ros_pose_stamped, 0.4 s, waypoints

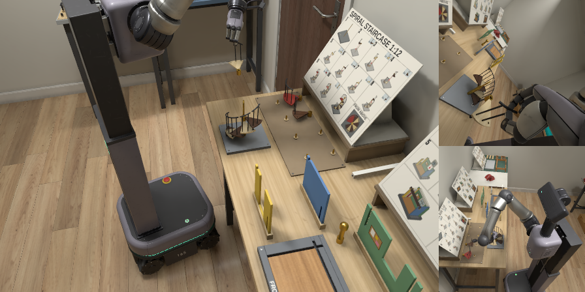R 340 -152 279, -22 -7 -97, -54 -82 18, 0, tips 15 31 90, 17 42 92, 6 38 53, -9 36 47. Base. Camera -174 -1185 856, 29 69 -67, 90 -43 -5
pose: {position: {x: 0.3400, y: -0.1520, z: 0.2786}, orientation: {x: 0.950, y: -0.290, z: -0.095, w: 0.066}}
gripper: {position: 0.0000}
thumb: {thumb_x: 0.0147, thumb_y: 0.0308, thumb_z: 0.0903}
index: {index_x: 0.0168, index_y: 0.0421, index_z: 0.0919}
middle: {middle_x: 0.0057, middle_y: 0.0376, middle_z: 0.0527}
ring: {ring_x: -0.0090, ring_y: 0.0355, ring_z: 0.0469}
base: {forward: 0.0000, left: 0.0000, turn_left: 0.000}

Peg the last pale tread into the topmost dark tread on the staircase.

pose: {position: {x: 0.3407, y: -0.1951, z: 0.2773}, orientation: {x: 0.826, y: -0.552, z: -0.111, w: 0.038}}
thumb: {thumb_x: 0.0156, thumb_y: 0.0348, thumb_z: 0.0880}
index: {index_x: 0.0172, index_y: 0.0375, index_z: 0.0891}
middle: {middle_x: 0.0057, middle_y: 0.0376, middle_z: 0.0526}
ring: {ring_x: -0.0091, ring_y: 0.0356, ring_z: 0.0468}
base: {forward: -0.0001, left: 0.0000, turn_left: 0.000}
